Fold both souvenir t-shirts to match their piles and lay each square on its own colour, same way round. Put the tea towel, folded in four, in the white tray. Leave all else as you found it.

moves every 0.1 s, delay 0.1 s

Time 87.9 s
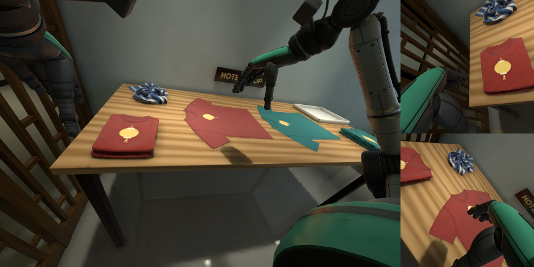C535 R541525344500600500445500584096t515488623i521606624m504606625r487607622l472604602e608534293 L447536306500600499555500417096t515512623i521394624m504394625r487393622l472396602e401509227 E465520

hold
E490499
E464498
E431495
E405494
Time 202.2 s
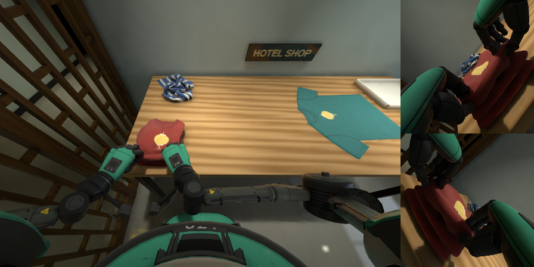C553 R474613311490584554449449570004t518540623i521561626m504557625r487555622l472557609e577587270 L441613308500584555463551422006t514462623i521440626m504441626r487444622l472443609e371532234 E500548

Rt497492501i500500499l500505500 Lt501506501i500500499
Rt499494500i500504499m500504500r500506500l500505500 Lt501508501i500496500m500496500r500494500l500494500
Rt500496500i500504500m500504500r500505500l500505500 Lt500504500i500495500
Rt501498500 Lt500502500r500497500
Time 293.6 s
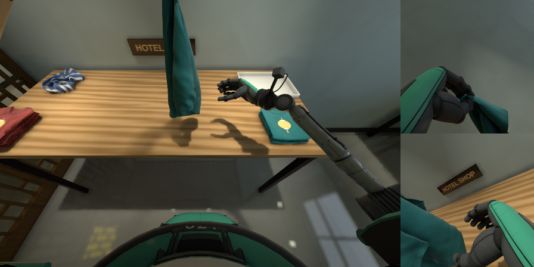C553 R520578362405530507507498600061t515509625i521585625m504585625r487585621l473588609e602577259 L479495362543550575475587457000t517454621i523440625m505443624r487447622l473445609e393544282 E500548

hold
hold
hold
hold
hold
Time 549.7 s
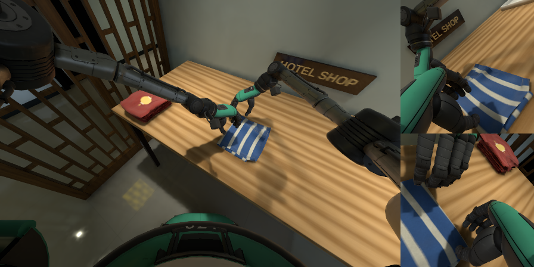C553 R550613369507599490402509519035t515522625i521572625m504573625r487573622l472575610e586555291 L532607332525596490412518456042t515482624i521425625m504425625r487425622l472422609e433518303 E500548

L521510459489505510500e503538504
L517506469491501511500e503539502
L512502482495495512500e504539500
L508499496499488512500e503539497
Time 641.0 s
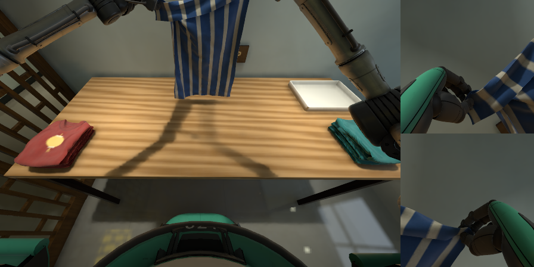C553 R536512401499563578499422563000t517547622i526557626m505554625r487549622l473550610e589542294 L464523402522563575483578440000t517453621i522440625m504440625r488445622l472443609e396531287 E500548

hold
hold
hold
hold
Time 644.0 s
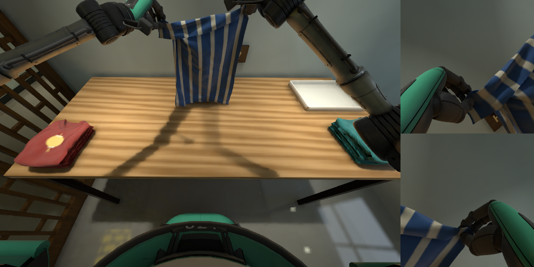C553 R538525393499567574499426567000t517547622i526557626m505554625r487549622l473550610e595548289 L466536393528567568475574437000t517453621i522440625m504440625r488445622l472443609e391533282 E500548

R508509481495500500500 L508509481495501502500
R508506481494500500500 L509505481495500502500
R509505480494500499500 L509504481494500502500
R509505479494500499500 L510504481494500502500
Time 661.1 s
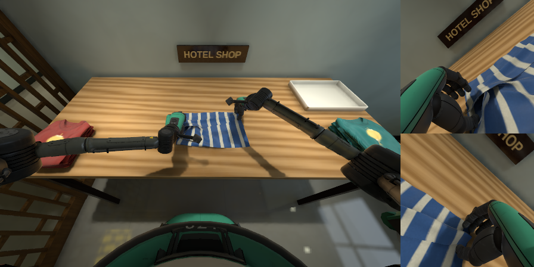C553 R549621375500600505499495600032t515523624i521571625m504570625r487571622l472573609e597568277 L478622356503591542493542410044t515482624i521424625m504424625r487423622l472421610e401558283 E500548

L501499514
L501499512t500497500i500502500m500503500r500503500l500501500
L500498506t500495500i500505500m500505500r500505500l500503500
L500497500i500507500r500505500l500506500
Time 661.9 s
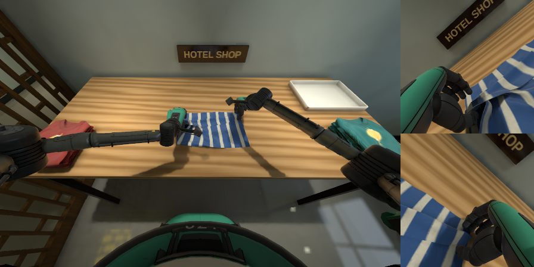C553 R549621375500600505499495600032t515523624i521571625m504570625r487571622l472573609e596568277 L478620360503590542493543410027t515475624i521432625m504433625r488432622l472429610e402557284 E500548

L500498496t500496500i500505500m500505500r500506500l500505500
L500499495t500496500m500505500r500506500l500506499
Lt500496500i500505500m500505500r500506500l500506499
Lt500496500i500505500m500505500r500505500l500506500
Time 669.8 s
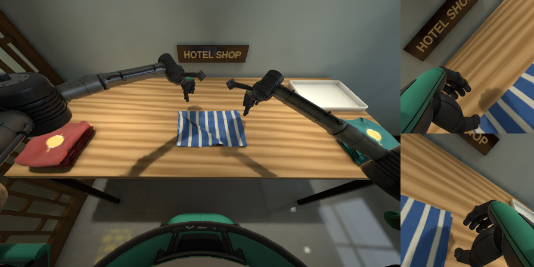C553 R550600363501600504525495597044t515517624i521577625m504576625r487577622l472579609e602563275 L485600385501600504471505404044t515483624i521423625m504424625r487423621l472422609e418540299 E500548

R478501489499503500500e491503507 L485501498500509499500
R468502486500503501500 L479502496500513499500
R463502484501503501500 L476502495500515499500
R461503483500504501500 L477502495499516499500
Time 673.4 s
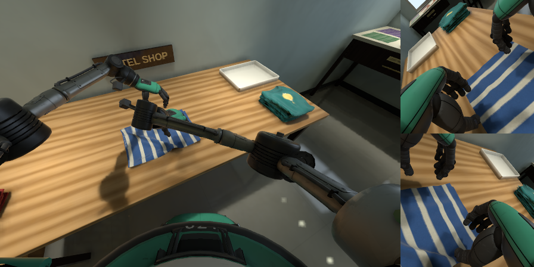C553 R471606339496600506548497588044t515517624i521577625m504576625r487577622l472579609e543571290 L449605371505600494403504476044t515483624i521423625m504424625r487423621l472422609e405548291 E500548

B503499455
B502499469
B501499483
hold
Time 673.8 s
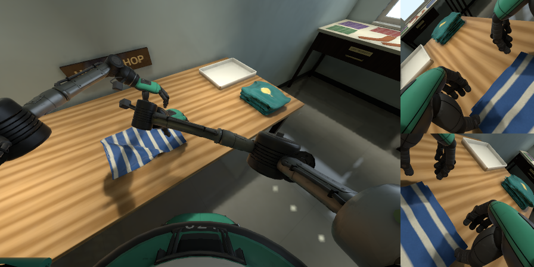C553 R471606339496600506548497588044t515517624i521577625m504576625r487577622l472579609e543571290 L450605371505600494403504476044t515483624i521423625m504424625r487423621l472422609e405548290 E500548

hold
hold
hold
hold
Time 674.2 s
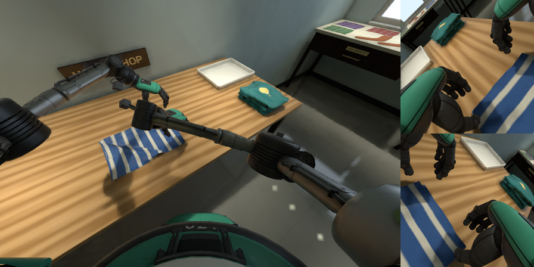C553 R471606339496600506548497588044t515517624i521577625m504576625r487577622l472579609e543571290 L450605371505600494403504476044t515483624i521423625m504424625r487423621l472422609e405548291 E500548

hold
R501503500 L501503500
R503507501e504498502 L502508501500501501500
R505511502500501500500e507496504 L504513502
R505513502500502501500e506498502 L505516503500501501500
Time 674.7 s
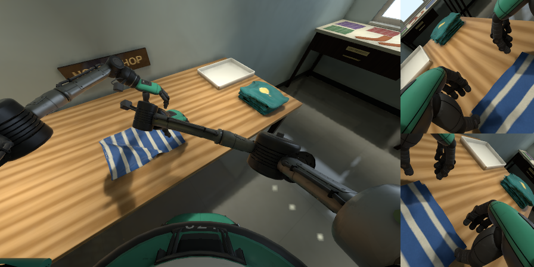C553 R472608339496600506548497588044t515517624i521577625m504576625r487577622l472579609e544570291 L450607371505600494403503477044t515483624i521423625m504424625r487423621l472422609e407549292 E500548

R505516502 L505518502500501501500
R504517501499501501500 L504517502500501501500
R503517501 L502518501
R502516501 L502518501
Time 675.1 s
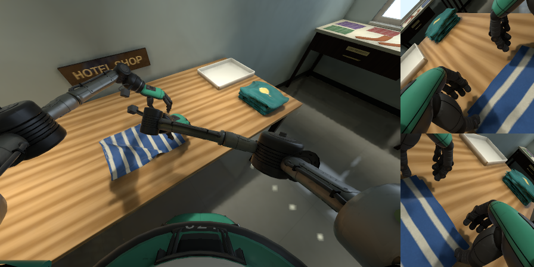C553 R474615340495600505550498587044t515517624i521577625m504576625r487577622l472579609e546572290 L452615372504600494402502478044t515483624i521423625m504424625r487423621l472422609e412552293 E500548

R502517501 L501518501500500501500
R501516501 L502518501
R501513500499500500500 L501515500
R500509499 L500510500
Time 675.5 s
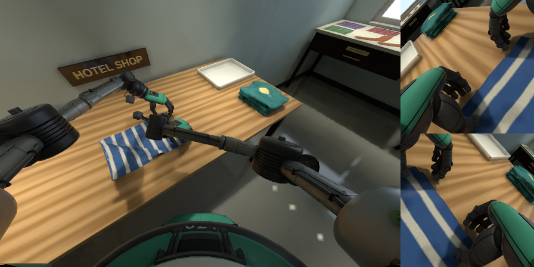C553 R475622340495600505550498587044t515517624i521577625m504576625r487577622l472579609e546574288 L452623372503600493402501479044t515483624i521423625m504424625r487423621l472422609e417555294 E500548

R500505500 L500505500
hold
hold
hold
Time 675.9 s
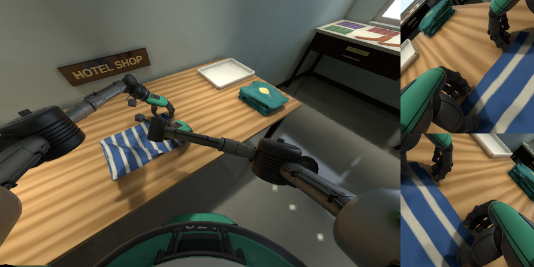C553 R475624340495600504550499587044t515517624i521577625m504576625r487577622l472579609e545575288 L452625372503600494402501479044t515483624i521423625m504424625r487423621l472422609e417555294 E500548

hold
hold
L500499500
L500499501
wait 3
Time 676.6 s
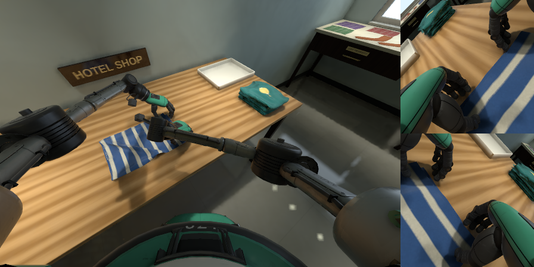C553 R475624340495600504550499587044t515517624i521577625m504576625r487577622l472579609e545575288 L452625373503600494402501479044t515483624i521423625m504424625r487423621l472422609e418555295 E500548

R500501499 L500501500
R500502500 L500502500
R500504500 L500502499
R500504500 L500502499
R500504500 L500503500
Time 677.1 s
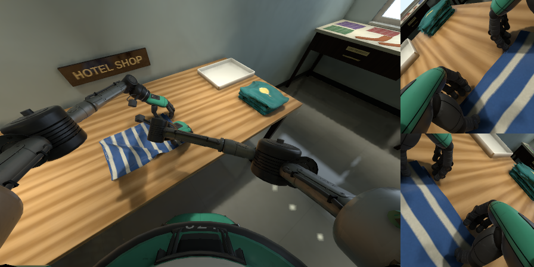C553 R475626340495600504550499587044t515517624i521577625m504576625r487577622l472579609e545575288 L452626373503600494402501479044t515483624i521423625m504424625r487423621l472422609e418556295 E500548

R499504500 L501503500
R499505500t500504500i500499500m500499500r500496500l500496500 L500503499t500499500r500504500l500503500
R499505499t501511498i500495499m500497499r500494500l500494500 Lt500490499i500504500m500502499r500506500l500505500
R500504499500500500500t502521496i500490498m500495499 L499503500t500498500i500501500m500502500r500502500l500502500
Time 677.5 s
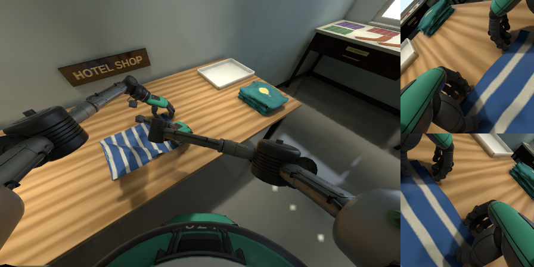C552 R474626341494600504549499587041t514519624i521575625m504576625r487574622l472575609e545575288 L452626373502600494402501479043t515482624i521424625m504424625r487426621l472424609e419556295 E500548

R500504499t503530492i500486497m500492498 L499503500499500500500t500496500i500504500m500504500r500501500l500501500
Rt503526492i500487498m500492499r500497500l500498500 L499503500t501490499i500505500r500502500l500503500
R499503499t502516494i499489498m500491499r500496500l500496500 Lt502479495i500511498m500505498r500503500
R499503498t501508497i499492498m500492499r500494500l500494500 L499503499t503470491i500515497m500508498r500504500l501504500
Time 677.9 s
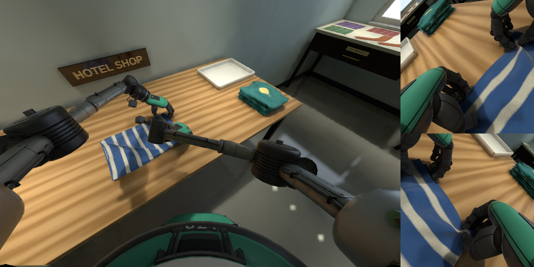C553 R474627340495600505550499587001t517548617i521562623m504567623r487570622l472571609e545575287 L452627373502600493402500478027t516472623i521431625m504429625r487429621l472427609e419556295 E500548

Rt500502501i500494499m500495500r500493500l501494500 L499503499t502475491i500513496m500508498r500505500l501504500
R499504497t500503500i500494499m500496500r500494500l501495500 L498502500t501485495i500510498m500507499r500505500l500505500
Rt500500501i500495499r500495500l500496500 Li500508498m500507499r500506500l500506500
Rt500504499i500492498m500495500r500496500l500496500 L498502500t500493498i499509498r500505500l500505500
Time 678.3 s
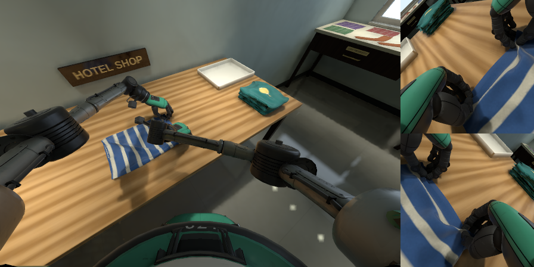C553 R474627340495600505550498587000t517548618i521561624m504563623r487562622l473564609e545576287 L451627373503600493402501479000t518452617i521440623m504436623r487435621l472433609e419556295 E500548

R498505498t500503500i500493499m500496500 L497503500t500492497i499510497m500507499r500505500l500505500
R498505497t500509496i499489497m500494499 L497503499t500490496i499511497m500507499r500504500l500504500
Rt501512495i499488496m501493499r500498500l500498500 L497504499m500507499r500503500
R499505497t501513494i499486495m501492498r500498500l500498500 Lt500489495i500512496m500508498r500503500l500503500
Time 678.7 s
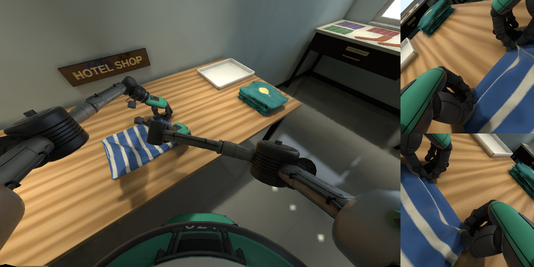C553 R473626340495600505550498587000t517548619i521561624m504561624r487559622l473561609e544576287 L451627372503600494402501479000t518451618i521440624m504439624r487440622l472439609e419556295 E500548

R499505497r500498500l500498500 L496504500t501489495i500513495m500508498r500503500l500503500
R499505497t501514493i500485495r500498500l500498500 Lt500489495
R499505497m500493498 Li499514495r500502500l500502500
Rm500492498 L497504499t500489495m501506498r500502500
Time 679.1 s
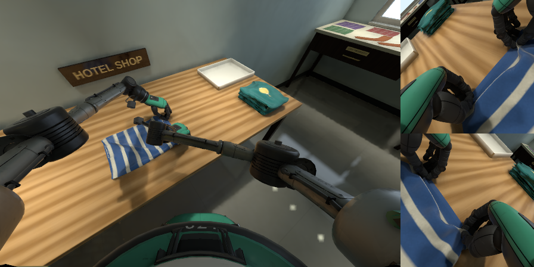C553 R473626339495600505550498587000t518548619i521561625m504560624r487557622l472559609e544576287 L451627372503600493402501478000t517447617i522443623m504445623r487443622l472442609e419556295 E500548

Rt501515493r500499500l500499500 Li499513496m500504499r500502500l500502500
Ri499484494m500492497r500499500 Lt502491496
R500500501500500500500l500499500 L500501501500500500500t499512507i499500501m500499503r500505500l500505500
Rr500499500l500499500 L500501500i499502501m500500503r500505500l500505500
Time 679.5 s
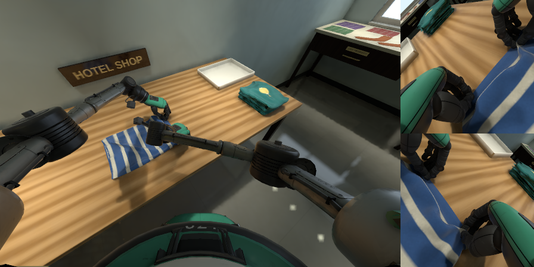C553 R473626339495600505549498587000t518548620i522561625m504560625r487556622l472558609e544576287 L451627372503600493402502478000t516449619i522443625m504447623r487446622l472444609e418556295 E500548

Rt500516492i498483494 Lt499509506m500501502r500505500l500506500
Rm500492497r500499500l500499500 Lt499502502i500504500m500503501r500505500l501505500
Lt499499501i500505500m500503501
R500501500m501492497r500499500l500499500 Lm500502501r501500500l500501500
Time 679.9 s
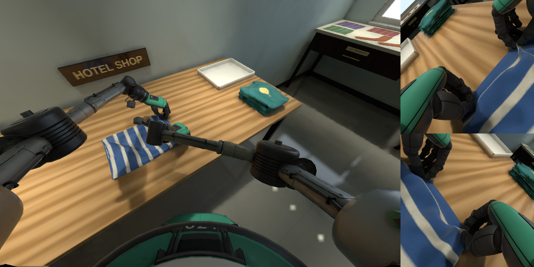C553 R473626339495600506550498587000t517548620i521561625m503559625r487555622l472557609e544576287 L451626372503600494402502478000t515455624i521445626m504449625r487452622l473451610e418556295 E500548

Ri499482494m501492497 L499501500t500511500i500497499m500491500r500490500l500489500
Rt501517491r500499500 L499499501t500511500i500498499m500492500r500495500l500492500
Ri500482493l500499500 L500495501t500512500m500491500r500492500l500494500
Rt501518491i500482493m501492497r500499500 L500489500t499511500i500496500r500494500l500495500
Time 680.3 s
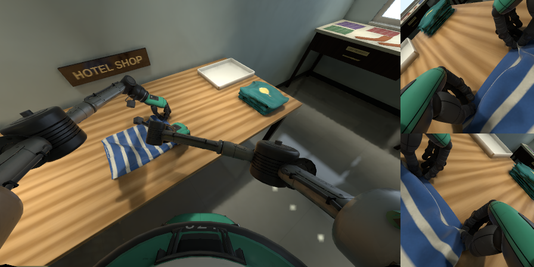C553 R473626339495600506550498587000t517548620i520560626m504558625r487554622l472556609e544576287 L451626372503600493402501478007t515465624i521443625m504442625r487446622l472443610e418556294 E500548

L500486499i500494500m500495500r500492500l500492500
Rr500499500 L499486499500499499500t500505500i500492500m500494500r500492500l500492500
Rt501519491m500491496l500499500 L497488498501498499500r500493500l500493500
L496490496501497499500t500503500i500494500m500495500r500494500l500494500
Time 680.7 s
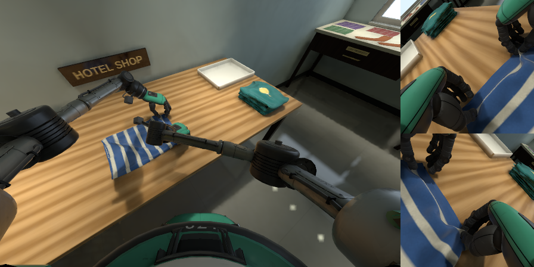C553 R473626339495600506550498587000t518548621i521560626m504558625r487553622l472555609e544576287 L450620372504600494403502477022t515472624i521436625m504435625r488436622l472434610e413554293 E500548

L495497495501497499500t500504500i500495500m500495500r500494500l500493500
Rt501519490i499481493r500499500 L496505495501497499500t500509500i500490500m500490500r500490500l500490500
L498511497t500513500i500487500m500487500r500486500l501488500
L499513499t500512500i500488500m500488500r500488500l501490500
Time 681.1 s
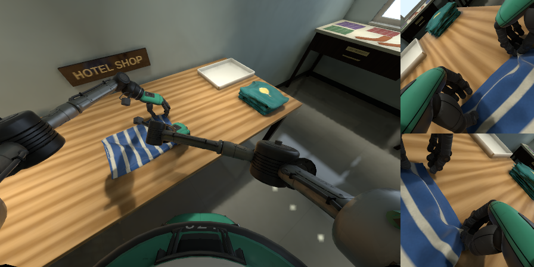C553 R473626339495600506550498587000t518548621i522560626m504558625r487552622l472554609e545576287 L449621370505600496404504473041t515481624i521425625m504425625r487424622l472423610e408555290 E500548

Ri498481492m501491496 L500512500m500493500l500493499
L500510500
L500505501
hold
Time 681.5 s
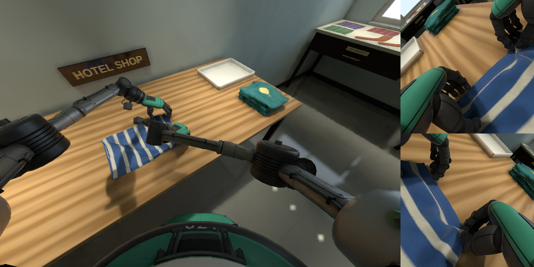C553 R473626339495600506550498587000t517548621i520560626m504557625r487552622l472554609e545576287 L449625370505600496404504473055t515488624i522418625m504418625r487417622l472416609e410557290 E500548

L500500500
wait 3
Li499501500m500501500r500501500
L500502500
L500503500
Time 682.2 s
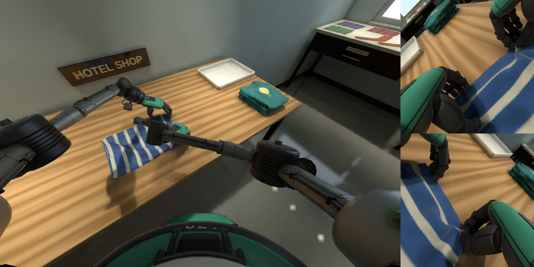C553 R473626339495600506550498587000t517548621i520560626m504557625r487552622l472554609e544576287 L449626370505600496404504473055t515488624i521419625m504419625r487418622l472416609e410557290 E500548

L501504500
L501504500
L500505499t500499501
L500505499t500496501i500502500m500502500r500502500l500503500
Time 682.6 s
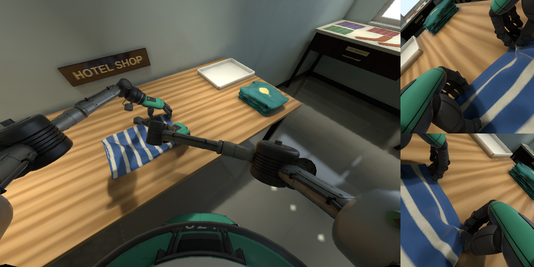C553 R473626340495600506550498587000t517548621i520560626m504557625r487552622l472554609e544576287 L449626370505600496404504473055t515489624i521419625m504419625r487418622l472416609e410558290 E500548

Lt501488500i500506500m500503500r500506500l500507500
Lt502477497i500511499m500506499
Lt502469494i500514498m500508499r500505500l500504500
Li500512498m500508499r500506500l500505500
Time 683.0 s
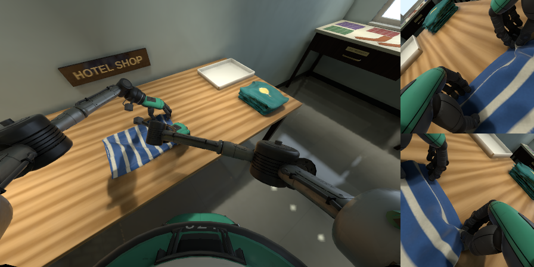C553 R473626340495600506550498587000t517548621i520560626m504557625r487552622l472554609e544576287 L449627370504600496404503473028t516470622i521430624m504425625r487424622l472422609e411558290 E500548

Lt501492498i500507499m500507499r500508500l500508500
Lt500504502i500503500m500505500r500509500l500509500
L499503499t499508503i500500501r500507500l500507500
L499504500t499507503i500499501r500505500
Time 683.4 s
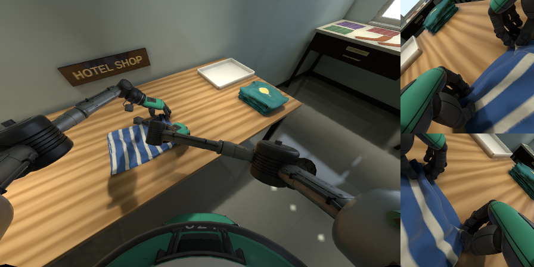C553 R473626339495600506550498587000t517548621i520560626m504557625r487552622l472554609e544576287 L449627370505600496404504473015t516464621i521436624m504432624r487434622l472432609e411558290 E500548

Lt499506502m500501501l500503500
L499505499t499506502m500501501r500502500l500503500
Lt499507502r500502500
Li500498501
Lt499509502i500496501m500498500r500497500l500497501
Lt499513502i500492501m500495500r500491500l500491501
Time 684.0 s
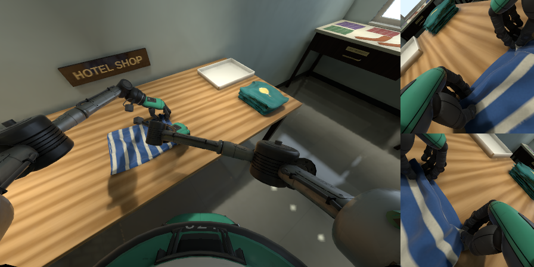C553 R473626340495600506550498587000t517548621i520560626m504557625r487552622l472554609e544576287 L449627370505600496404504473016t516465622i521436624m504433625r488438622l472436609e411558290 E500548

Lt499515502i500490501m500493500r500490500l500489500
L498505499t499515502r500491500l500491499
Lt499515502i501494500
Lt500515502i501496500
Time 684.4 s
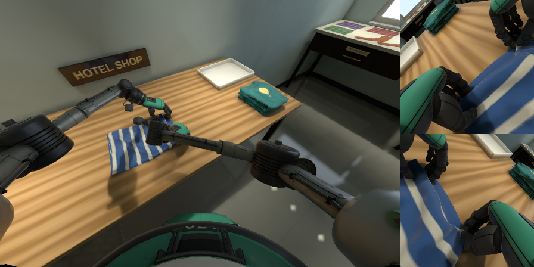C553 R473626340495600506550498587000t517548621i520560626m504557625r487552622l472554609e544576287 L449626371505600496404504473032t515473623i521427625m504426625r487427622l472424609e411558290 E500548

Lt500515502
Lt500507501i500503500m500502500r500502500l500502500
L497506499t500496500i499503500m500501500r500505500l500505500
Lt501486497i499507499m500503499
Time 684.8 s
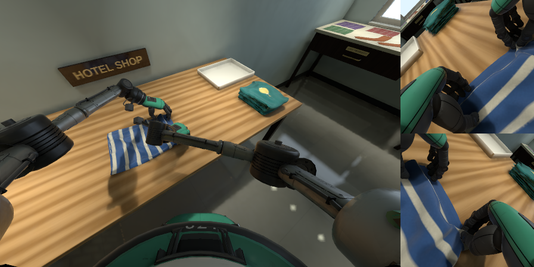C553 R473626340495600506550498587000t517548621i520560626m504557625r487552622l472554609e544576287 L449626371505600496404504473037t515478624i521425625m504427625r487426622l472424609e411558291 E500548

L498505499t502477494i499510498m500505499
Lt502475492i500513497m500507498
Lt502481494i500511498m500507499r500502500l501502500
L499503499t500495499i500506499r500504500l501504500
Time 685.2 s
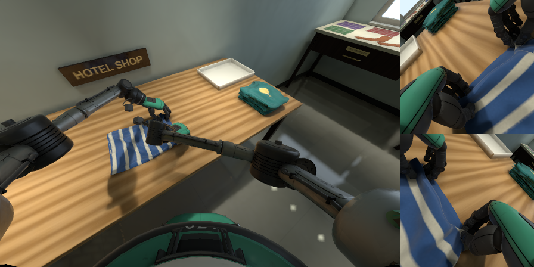C553 R473626339495600506550498587000t517548621i520560626m504557625r487552622l472554609e544576287 L449627370505600496404504473006t517455618i521436623m504433623r487430622l472428609e411558290 E500548

L499504499t499503503i500501501m500503501r500505500l500505500
Lt499506504i500500501r500505500l500505500
L499505499t499508504i500499501
Lt499506502r500502500l500502500
